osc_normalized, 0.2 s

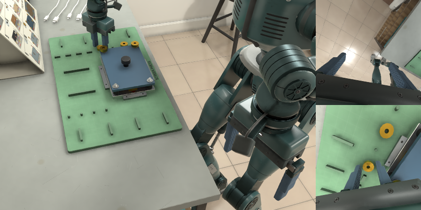R 351 -477 32, 0 0 -100, -32 95 0, 37. L 489 343 319, 0 0 -100, 0 -100 0, 110. Base. Camera 864 553 842, -44 -57 -70, -81 58 3

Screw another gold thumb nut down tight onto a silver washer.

[-0.001, 0.000, 0.035, 0.000, 0.000, 0.000, 0.32, 0.000, 0.000, 0.000, 0.000, 0.000, 0.000, -1.00, 0.000, 0.000, 0.000]
